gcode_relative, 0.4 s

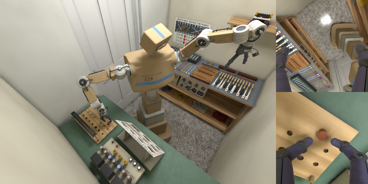R 126 -523 70, 0 0 -100, 52 85 0, 35, tips 0 -26 146, 0 25 146. L 388 436 647, 0 0 -100, 0 -100 0, 126, tips 0 75 146, 0 -74 147. Base. Camera 880 -358 1227, -65 16 -74, 31 95 -7

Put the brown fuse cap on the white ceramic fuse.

T1 G91 G1 X-1.3 Y0.4 Z-18.4 A0.0 B0.0 C0.0 S35.0
